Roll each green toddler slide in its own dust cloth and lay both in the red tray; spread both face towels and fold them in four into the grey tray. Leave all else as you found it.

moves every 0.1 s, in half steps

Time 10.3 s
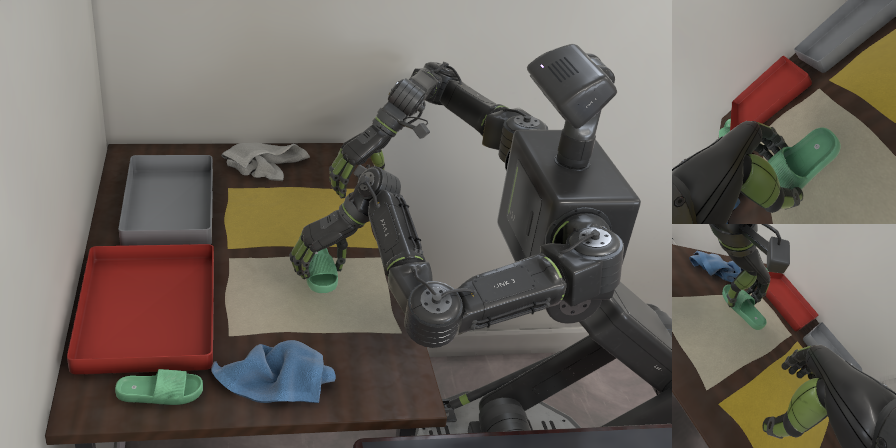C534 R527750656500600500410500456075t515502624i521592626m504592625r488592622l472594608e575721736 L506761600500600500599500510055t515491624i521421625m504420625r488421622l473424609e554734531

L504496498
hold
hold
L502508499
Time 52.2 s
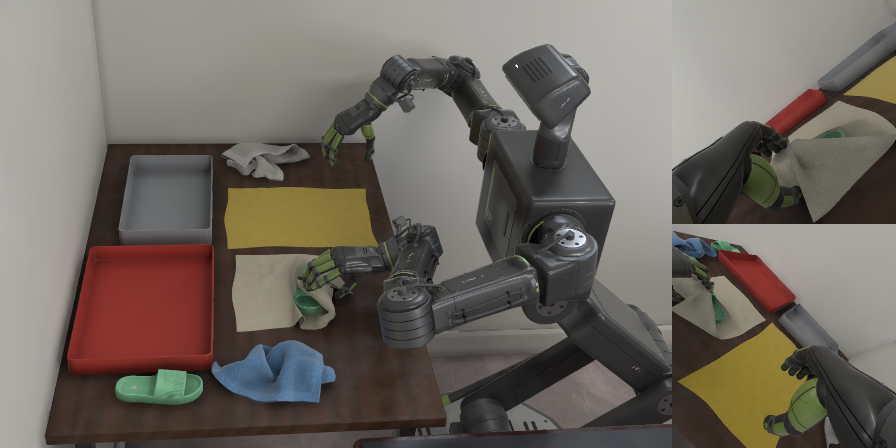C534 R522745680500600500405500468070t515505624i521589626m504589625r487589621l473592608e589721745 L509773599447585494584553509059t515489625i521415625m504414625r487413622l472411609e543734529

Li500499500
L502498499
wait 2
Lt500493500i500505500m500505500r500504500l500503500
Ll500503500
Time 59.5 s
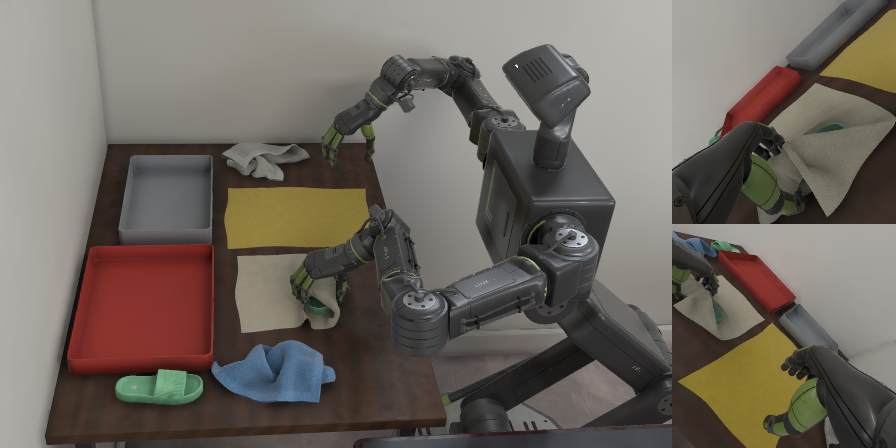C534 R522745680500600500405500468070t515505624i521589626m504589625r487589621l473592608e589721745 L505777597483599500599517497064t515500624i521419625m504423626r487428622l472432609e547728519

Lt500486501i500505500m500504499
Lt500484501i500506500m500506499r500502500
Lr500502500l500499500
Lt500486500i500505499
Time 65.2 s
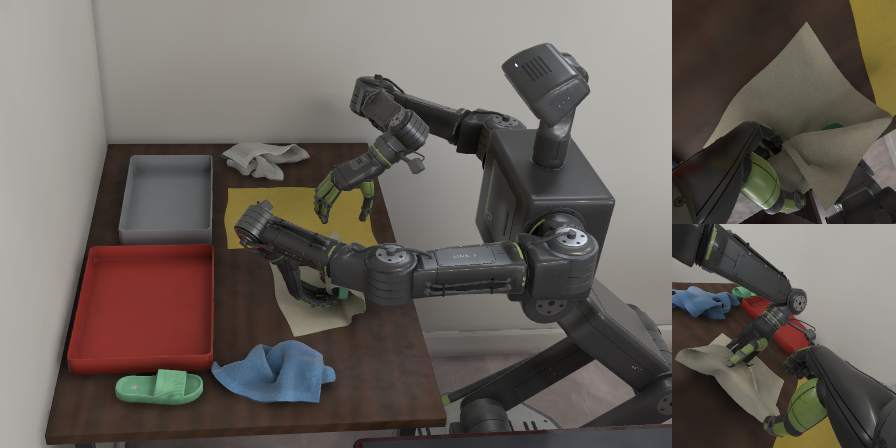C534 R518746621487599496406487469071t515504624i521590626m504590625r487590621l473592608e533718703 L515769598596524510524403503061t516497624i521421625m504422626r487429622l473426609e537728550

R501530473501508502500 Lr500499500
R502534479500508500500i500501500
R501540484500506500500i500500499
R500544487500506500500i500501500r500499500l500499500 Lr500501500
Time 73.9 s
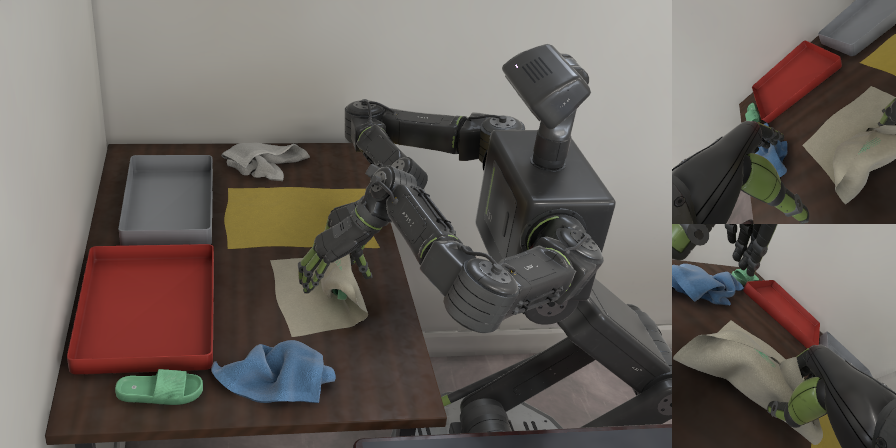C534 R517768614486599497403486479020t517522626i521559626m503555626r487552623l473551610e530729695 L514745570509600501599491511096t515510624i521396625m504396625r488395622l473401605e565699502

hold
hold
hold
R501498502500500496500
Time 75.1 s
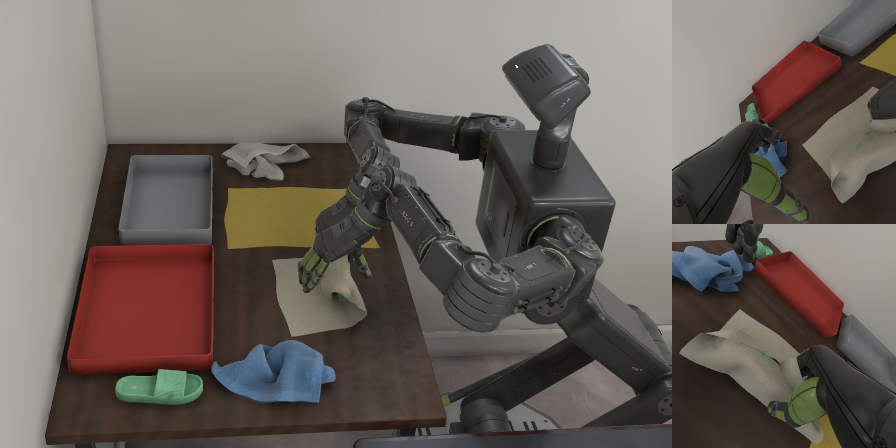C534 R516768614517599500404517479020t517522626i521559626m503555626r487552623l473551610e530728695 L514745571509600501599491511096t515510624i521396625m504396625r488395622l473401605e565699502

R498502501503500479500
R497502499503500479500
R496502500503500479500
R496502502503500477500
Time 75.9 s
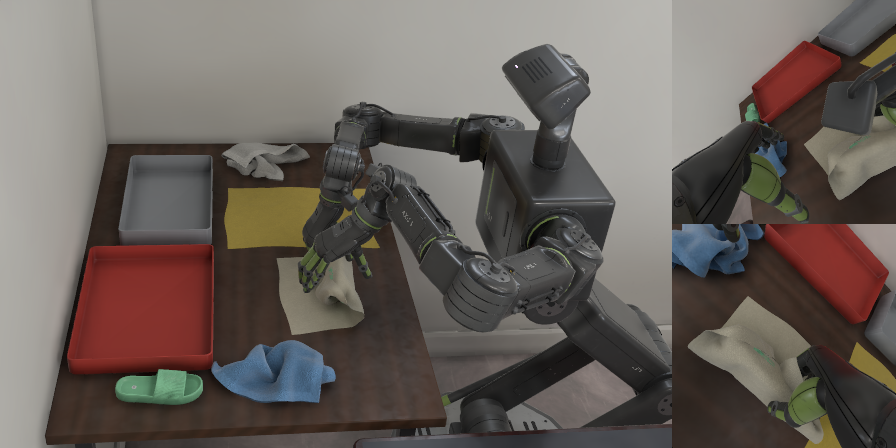C534 R516770614549587504415549480020t517522626i521559626m503555626r487552623l473551610e529729691 L514745571509600501599491511096t515510624i521396625m504396625r488395622l473401605e565699502

R498502501503500477500
R498504501501500478500
R498504501501500478500
R498504501503500479500
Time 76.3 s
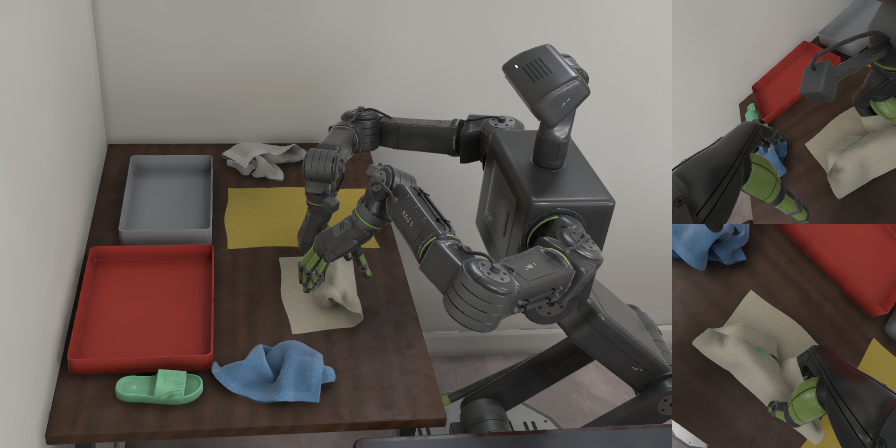C534 R515771614564577505425563481020t517522626i521559626m503555626r487552623l473551610e528731688 L514745571509600501599491511096t515510624i521396625m504396625r488395622l473401605e565699502

R497504499503500479500
R497504499502500479500
R498504501501500478500e495502480
R498506501503500477500e495488485
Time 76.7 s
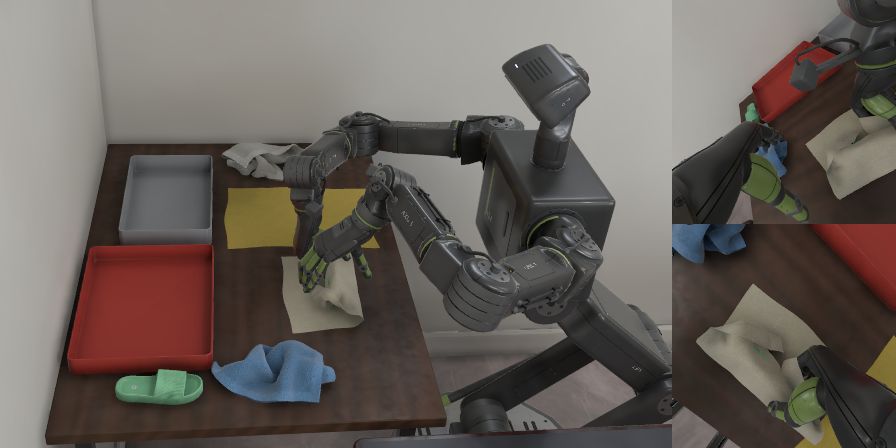C534 R515772614576565507437575482020t517522626i521559626m503555626r487552623l473551610e527732684 L514745571509600501599491511096t515510624i521396625m504396625r488395622l473401605e565698502

R498506501503500479500
R498506501503500479500e496498478
R498504501503500477500e496492478
R498508501501500478500
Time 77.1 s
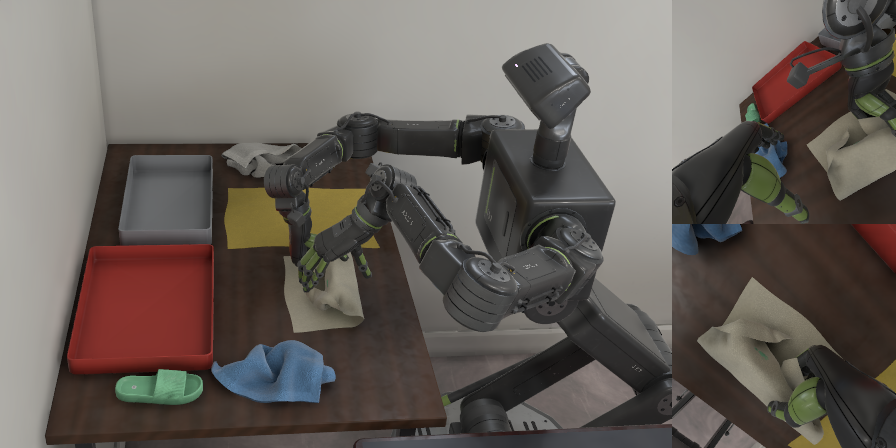C534 R515773614586551508451586484020t517522626i521559626m503555626r487552623l473551610e526730680 L514745571509600501599491511096t515510624i521396625m504396625r488395622l473401605e565698502

R498508501502500479500e495498474
R498504501501500484500e497494479
R501502502501500488500
hold
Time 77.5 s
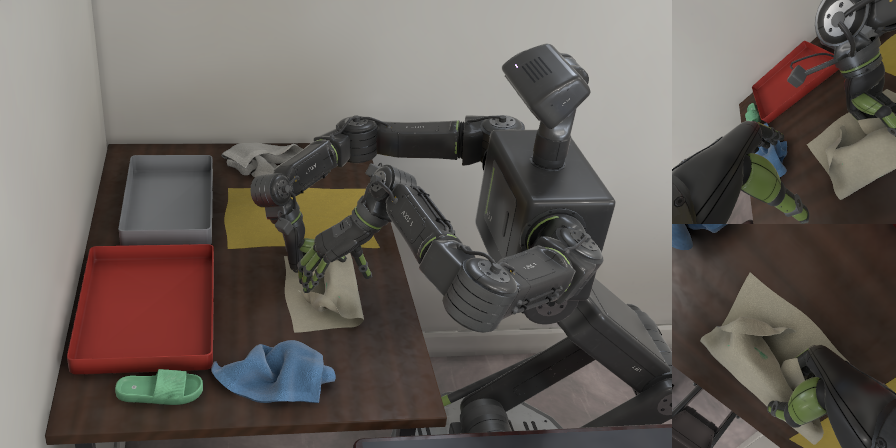C534 R514774614591541508461591485020t517522626i521559626m503555626r487552623l473551610e525730676 L514745571509600501599491511096t515510624i521396625m504396625r488395622l473401605e565698502

hold
R501498502500500500500
hold
hold
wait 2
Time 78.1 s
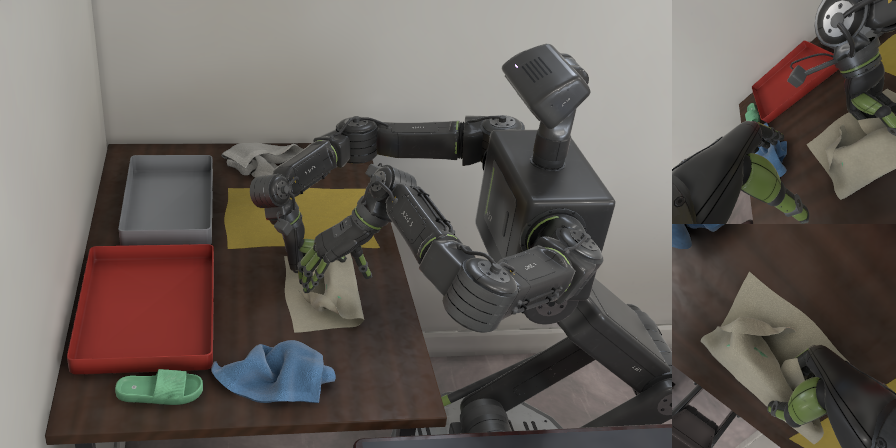C534 R514774614591541508461591485020t517522626i521559626m503555626r487552623l473551610e525730675 L514745571509600501599491511096t515510624i521396625m504396625r488395622l473401605e565698502

hold
R502498504
hold
hold
hold
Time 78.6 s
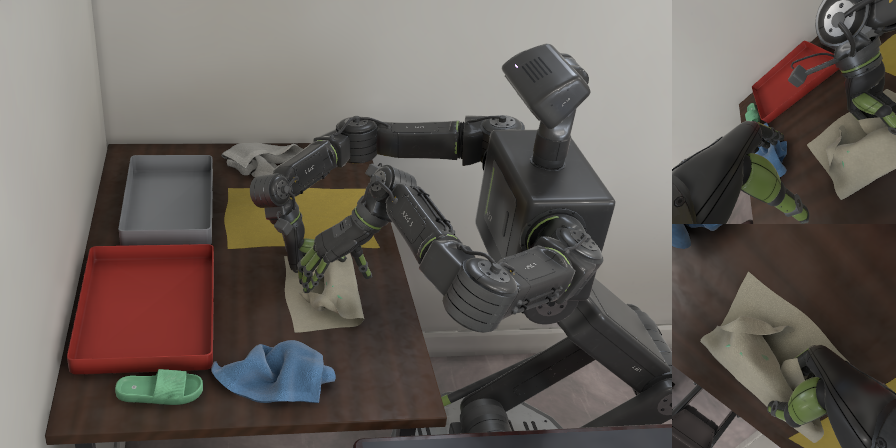C534 R514774614591541508461591485020t517522626i521559626m503555626r487552623l473551610e525730676 L514745571509600501599491511096t515510624i521396625m504396625r488395622l473401605e565698502

L508500512500500504500
L514502522500500509500
L520504535498500514500
L522506543497500517500
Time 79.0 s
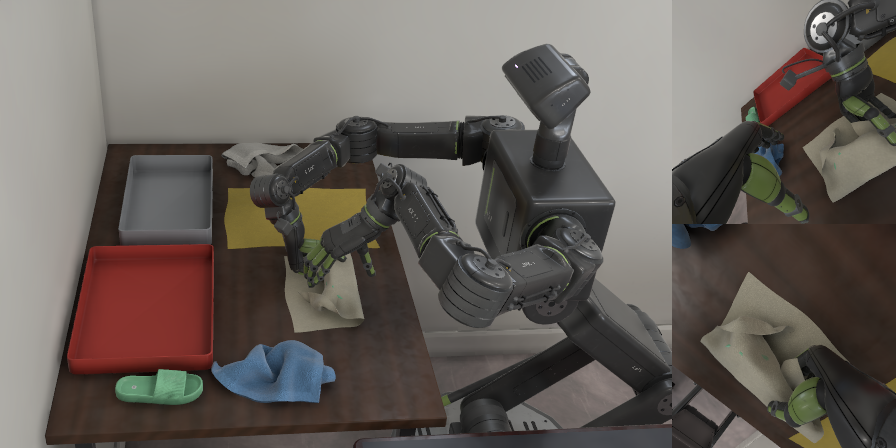C534 R514774614591541508461591485020t517522626i521559626m503555626r487552623l473551610e525730676 L516746576501600500599499511096t515510624i521396625m504396625r488395622l473401605e563698504

L523512545498500519500
L521516541498500519500
L518518538498500519500
L513518538499500516500
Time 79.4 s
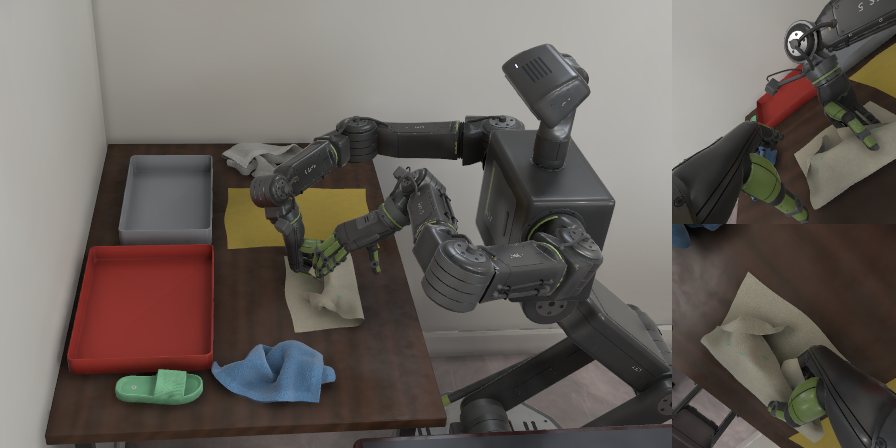C534 R514774614591541508461591485020t517522626i521559626m503555626r487552623l473551610e525730676 L519750585486599499598514511096t515510624i521396625m504396625r488395622l473401605e557697511

L508520536499500516500e472498539
Re500496500 L504522533498500514500t500499500m500501500r500501500
L504526533497500512500
L502530532498500510500i500501500r500502500l499497499
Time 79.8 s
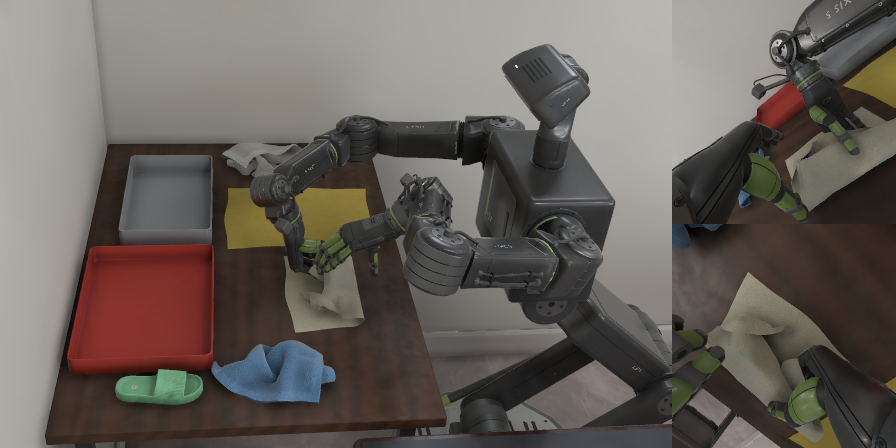C534 R514774614591541508461591485020t517522626i521559626m503555626r487552623l473551610e525729676 L520755591477597497597523510096t514510623i521396625m504396625r488396622l473401605e551697520

L498534529499500507500
L498538525499500507500t501498501i500499500m500501500l499499499
L499540518499500507500t501494502i500499500m500502501
L501540511501500506500t500498500i500499499m500503500r500502500
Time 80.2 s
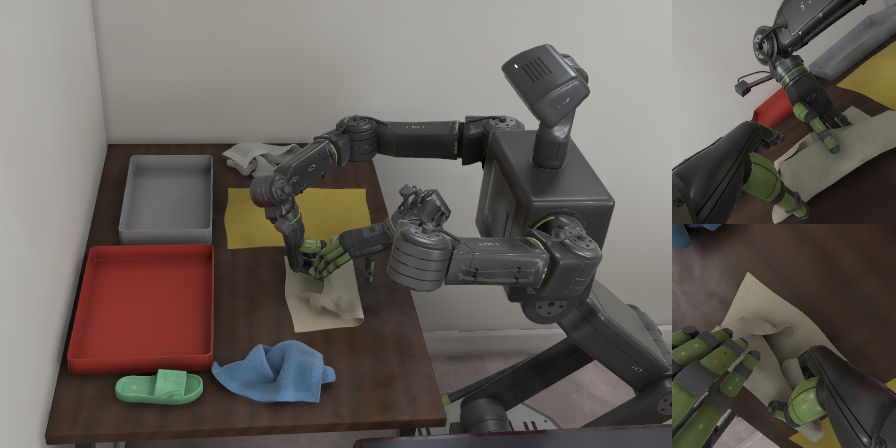C534 R514774614591541508461591485020t517522626i521559626m503555626r487552623l473551610e525729676 L519764597472596497595529510092t515506625i521399626m504398626r488397622l472399604e545702528

L500542504t500498500i500499499m500501500l500501501e489524514
L497538499t500494501i500502500m500502500r500503500
L497532499t500499500i500501500m500501500
L499524498t500502499
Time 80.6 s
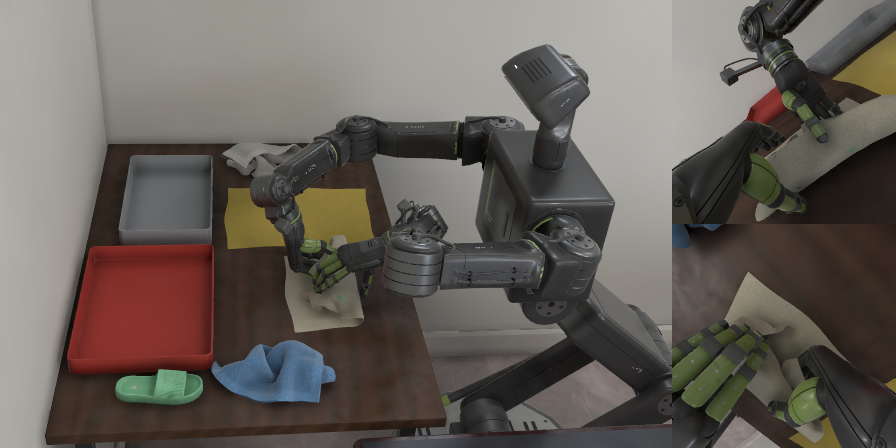C534 R514774614591541508461591485020t517522626i521559626m503555626r487552623l473551610e525729676 L518772597471596497595529510087t515503625i521401626m504400625r488400622l472400605e543708530

L502512499t500504499m500501500
hold
hold
Lt500495500i500505500m500505500r499504500l500504502
hold
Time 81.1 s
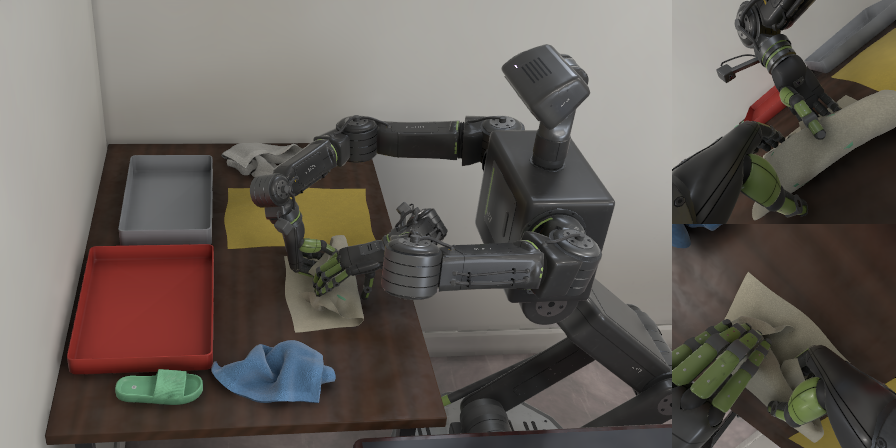C534 R514774614591541508461591485020t517522626i521559626m503555626r487552623l473551610e525729676 L518773597471596497595529510084t515503625i521404626m504403625r487403622l472402606e543709530

L500498500t500495500i500504500m500505500r500504500l500504502
Lt500495500i500504500m500505500r500505500l500504502
Lt500495500i500504500m500505500l500504502
Lt500495500i500504500m500505500r500505500l501504502
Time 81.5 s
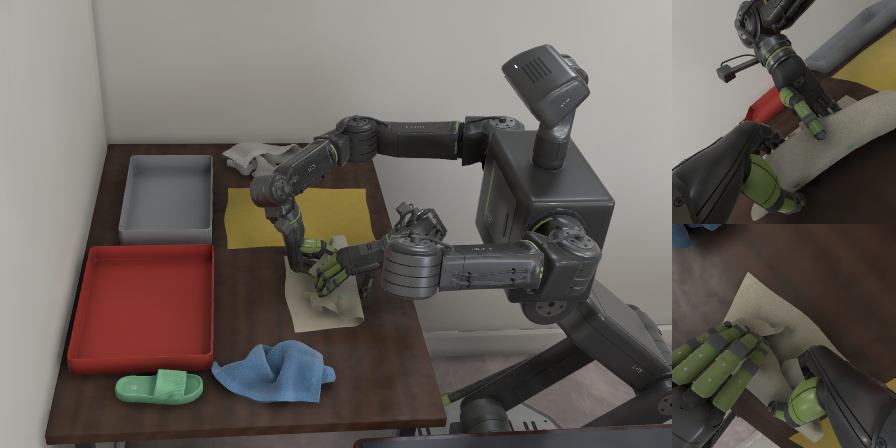C534 R514774614591541508461591485020t517522626i521559626m503555626r487552623l473551610e525729676 L518773597471596497595529510072t515497624i521409626m504410625r487408622l472408608e543709530

Lt500495500i500504500m500505500r500505500l501505501
Lt500496500i500504500m500505500r500505500l500505501
Lt500496500i500504500m500505500r500505500l500506500
Lt500496500i500504500m500505500r500505500l500505500
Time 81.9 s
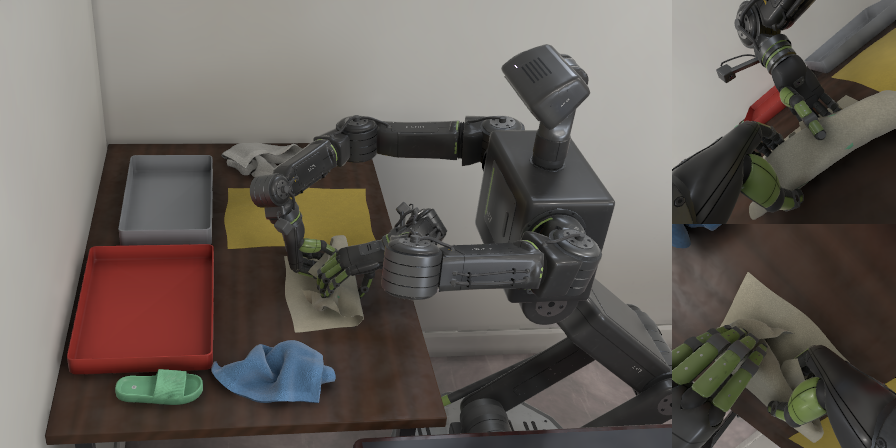C534 R514774614591541508461591485020t517522626i521559626m503555626r487552623l473551610e525729676 L518773597471596497595529510063t515493624i521414626m504415625r487414622l473414609e543709530

Lt500496500i500504500m500505500r500505500l500505500
Lt500496500i500504500m500505500r500505500l500505500
Lt500495500i500504500m500505500r500505500l500505500
Lt500495500i500505500m500505500r500505500l500505500
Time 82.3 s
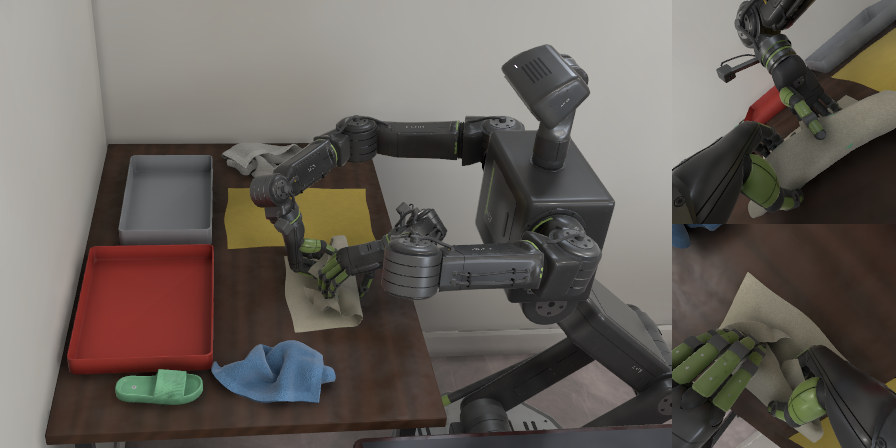C534 R514774614591541508461591485020t517522626i521559626m503555626r487552623l473551610e525729676 L518773597471596497595529510059t515492624i521417626m504419626r487421622l473422609e543709530

Lt500499500m500506500r500505500l500505500
Lt500499500r500505500l500505500
Lt500499500i501504500m500506499r500505500l500505500
Li501505500m500507499r500505500l500505500
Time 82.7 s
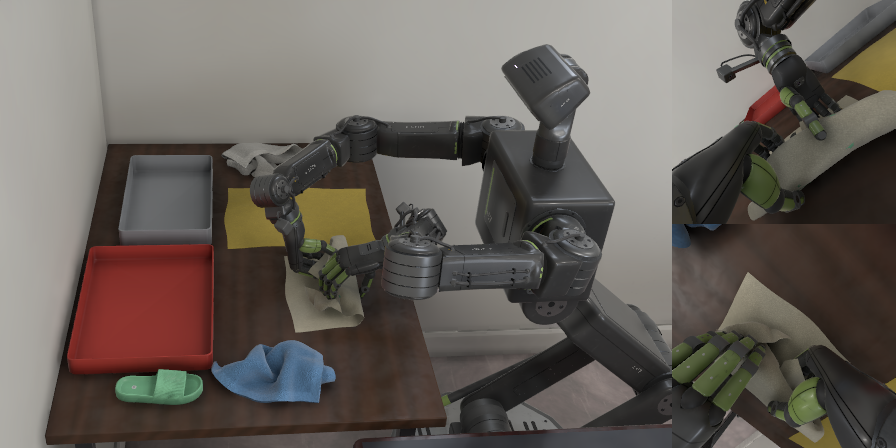C534 R514774614591541508461591485020t517522626i521559626m503555626r487552623l473551610e525729676 L518773597471596497595529511059t516495624i521419626m504421626r487426622l472427609e543709530

Lr500505500l500505500
Lt499498500i500505499r500505500l500505500
Li500506499m501501499r500505500l500505500
Lr500506500l500505500
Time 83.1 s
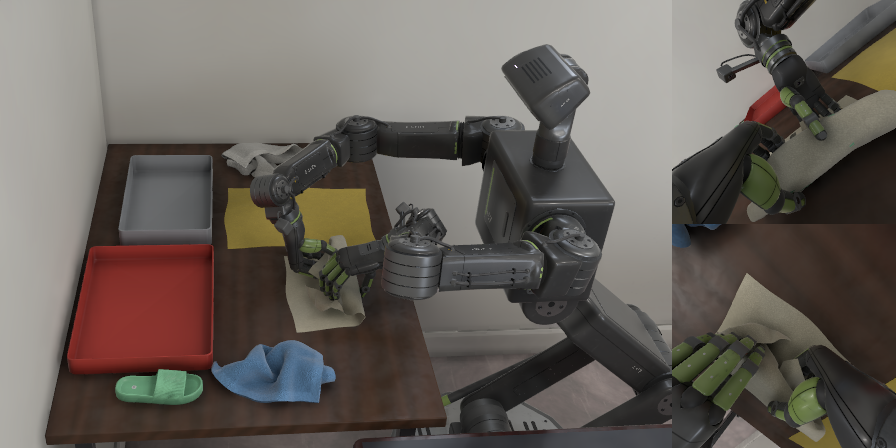C534 R514774614591541509461591485020t517522626i521559626m503555626r487552623l473551610e525730676 L518773597471596497595529511059t516497624i521422625m504424626r487432622l472434609e543709530

Li500505500r500506500l500505500
Lr500507499l500505500
Li500505500r500501499l500505500
Li500506499l500505500
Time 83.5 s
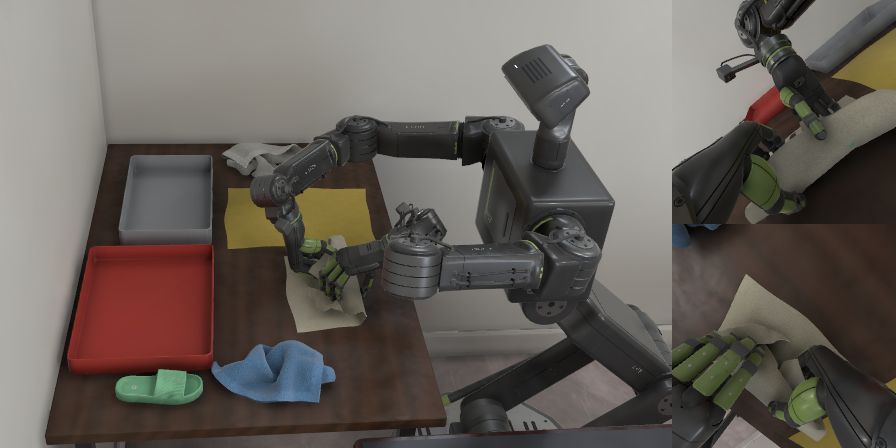C534 R514774614591541509461591485020t517522626i521559626m503555626r487552623l473551610e525730676 L518773597471596497595529511060t516498624i521423626m504424625r487433622l472441609e543709530

Lt499496500r501501499l500505500
Lt499492500i500503499r501496499l500486500
Rt499519496i499492497m501495498 Lt499488500i500506499m500502500
Rt499518496 Lt500484500i500508499m500503500
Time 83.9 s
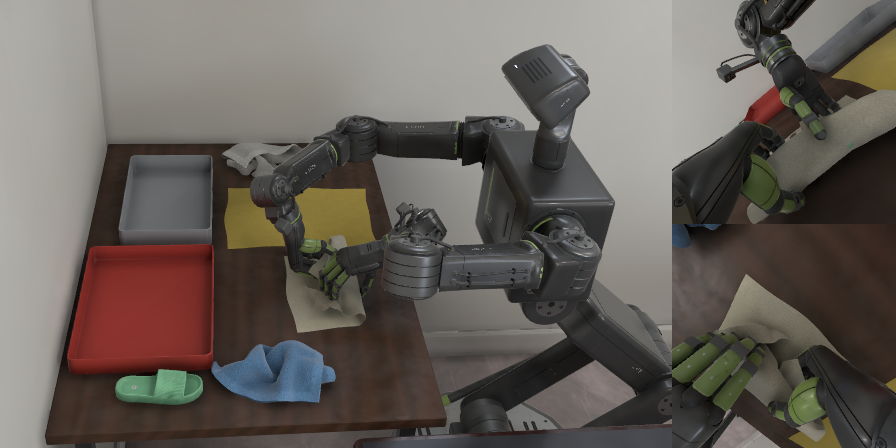C534 R514774614591541509461591485020t517522626i521558626m503555626r487552623l473551610e525730676 L518773597471596497595529511059t515496624i521422625m504423625r488430621l472430609e543709530

Lr500501500
Ri500493498 Lt500485500m500504499r500501500
Li499510499
Lr500501500
hold
Rt499517497m500496498r500498499l500501500
R504496500t498514498i500497499m500501499r500503499l500505500
R504494500t498508498i500504499m500507499r501508500l498513500
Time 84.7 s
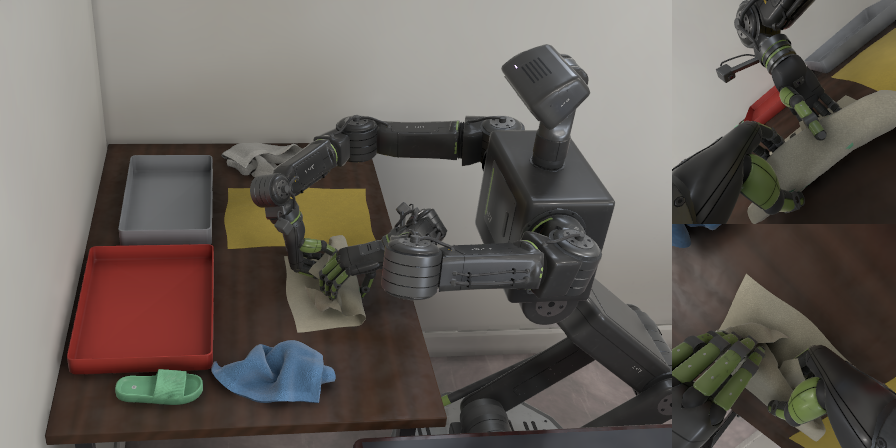C534 R514774614591541508461591485020t517523626i521559626m503556626r487553623l473552610e525729676 L518773597471596497595529510058t515496624i521422625m504423625r487430621l472428609e543709530

R504494500t498506498i500505499m501508499r501511499l500515500 Lr500501500
R506494499501498502500t498502499i499506499m501510499r501509498l500511500
R504492500t499501499i499505499r500509499l501507499
R503492501t499497499i500507499m500506500r500508500l500507500
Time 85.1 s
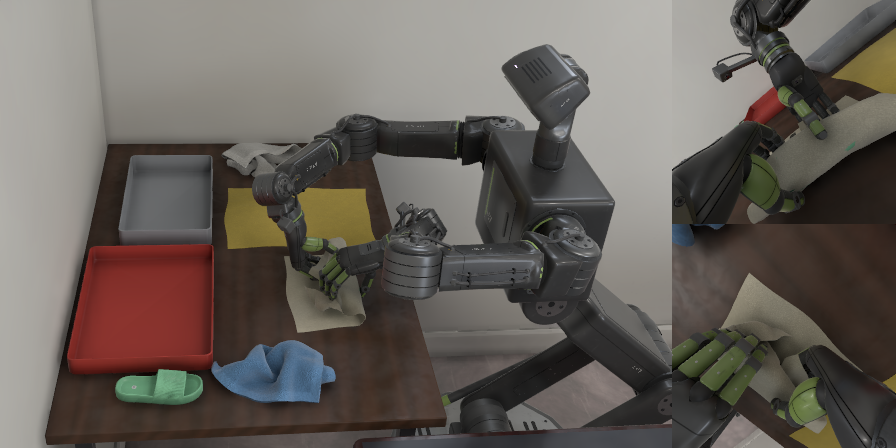C534 R515773614591541509460591485026t515527624i521568625m504568625r488566621l472568609e525729676 L518773597471596497595529510058t515496624i521422626m504423625r487430622l472428609e543709530

R503492501t500497500i500504500l500505500
R503492501501500502500t500494500i500504500m500504500r500505500l500506500
R500492500500498504500
R491492500499498507500t500494500i500504500m500505500r500505500l500505500
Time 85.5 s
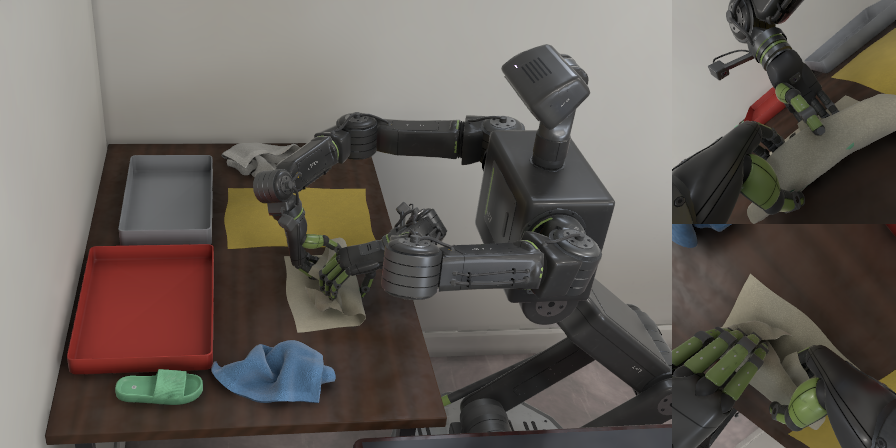C534 R515772614590543510459590485036t515522624i521573625m504572625r488573622l472575609e525728676 L518773597471596497595529510058t515496624i521422626m504423625r487430622l472428609e543709530

R478490499499500512500
R467488500499500516500t500495500i500505500m500505500r500505500l500505500
R463488501499500516500
R469486503498500519500t500496500i500504500m500504500r500504500l500504500
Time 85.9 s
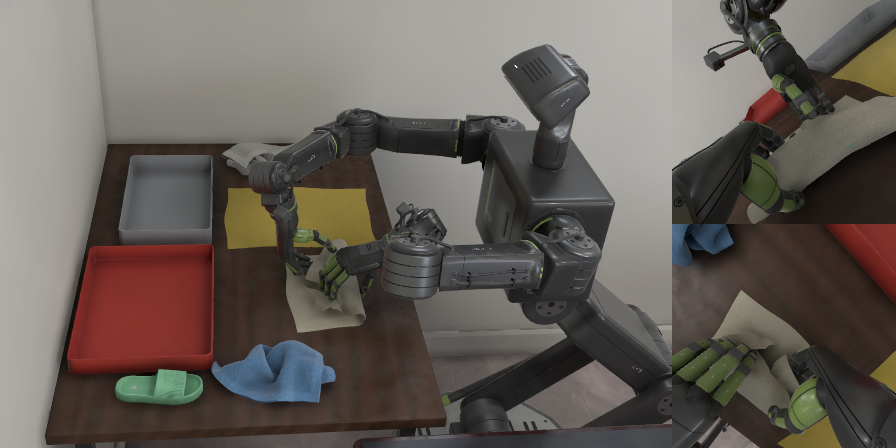C534 R507770615584553509449584484047t515517624i521578625m504578625r488578622l472580609e525725675 L518773597471596497595529510058t515496624i521422626m504423625r487430622l472428609e543709530

R477482508496500524500
R486476517495498528500t501497500i500503500m500503500r500503500l500503500
R488470523494498529500
R492468526494498529500t500497500i500502500m500502500r500503500l500502500
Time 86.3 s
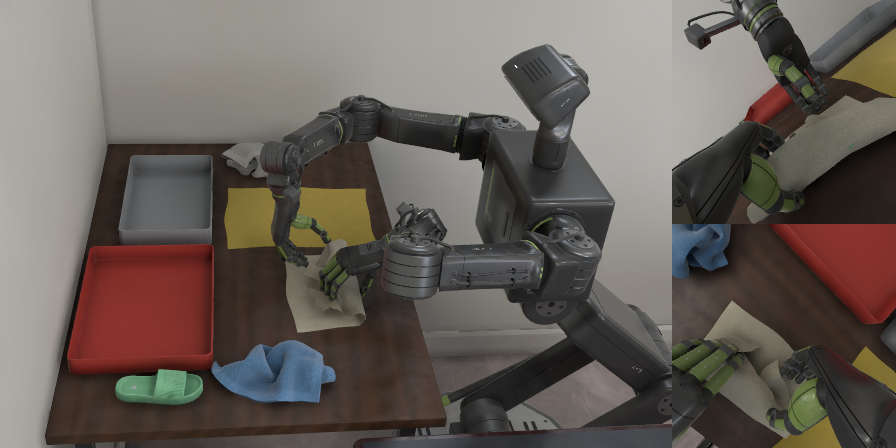C534 R503766618573568508435573480052t515514624i521581625m504581625r488581622l472583609e526721682 L518773597471596497595529510058t515496624i521422626m504423625r487430622l472428609e543709530

R496468524495498528500
R501466522495498528500t500497500i500503500m500503500r500503500l501503500
R505466520495496528500
R509466520497494528500t500497500i500503500m500503500r500503500l500503500e517474543
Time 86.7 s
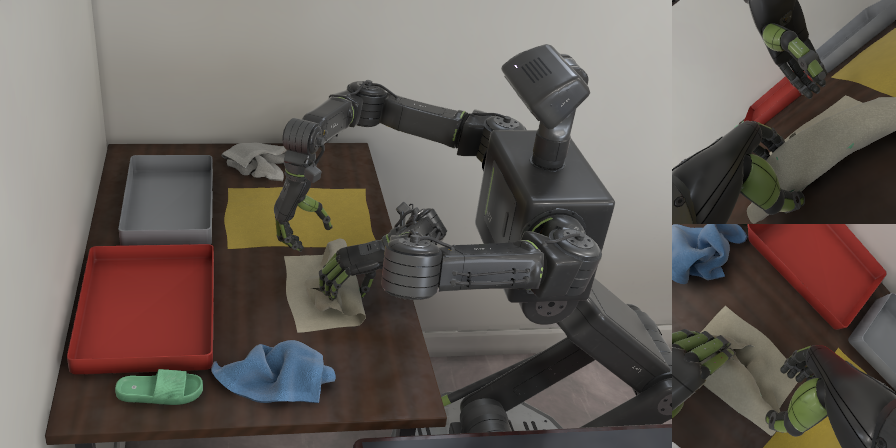C534 R502759623554584507419554476059t515510624i521584625m504584625r488584622l473587609e529716693 L518773597471596497595529510058t515496624i521422626m504423625r487430622l472428609e543709530

R513464518498494529500
R516466517497496528500t500497500i500503500m500503500r500503500l500502500
R521464517495494528500
R525462517495494528500t500497500i500503500m500503500r500503500l500502499
